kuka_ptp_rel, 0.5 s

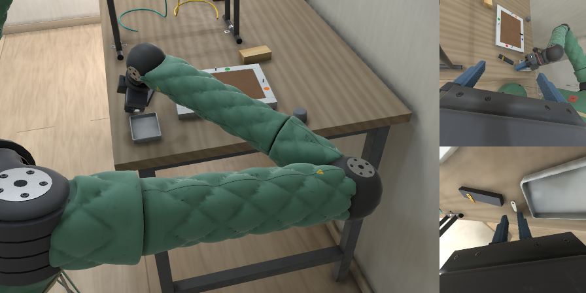R joints 74 32 -78 133 -108 69 143, 522 107 27, 9 56 -82, -67 -58 -46, 20. L joints 42 50 0 128 -75 98 22, 578 298 267, 23 -71 -66, -70 -59 39, 110. Torso joints 482. Camera -35 -704 699, 56 51 -65, 66 -76 -2

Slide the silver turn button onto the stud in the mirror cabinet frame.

R: PTP_REL {A1 5.18, A2 -5.84, A3 -1.20, A4 -7.43, A5 15.37, A6 12.86, A7 5.77}
L: PTP_REL {A1 0.09, A2 -0.02, A3 -0.08, A4 0.03, A5 -0.01, A6 0.00, A7 0.07}
